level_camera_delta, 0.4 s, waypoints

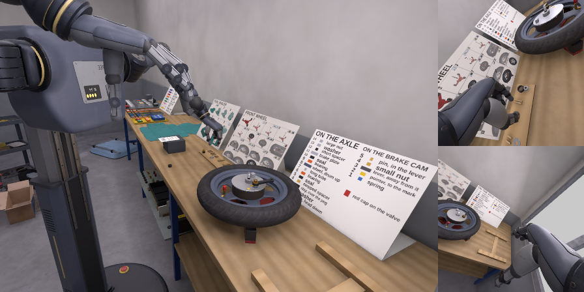R -108 64 382, 25 97 7, 93 -26 27, 96, tips 15 -11 124, 21 103 125, 4 105 126, -13 105 122, -28 103 103. L -19 393 1139, 1 100 0, -92 1 40, 14, tips 15 -26 124, 15 -68 126, 6 -43 74, -10 -40 66, -21 -39 60. Base. Camera 523, 1 34 94, 100 -2 0

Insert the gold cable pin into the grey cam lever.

R500500500t500500500i500502500m501500500r500501500l500500500 L454547627500537501499t500500500i500500500m500500500r500500500l500500500 B500500500
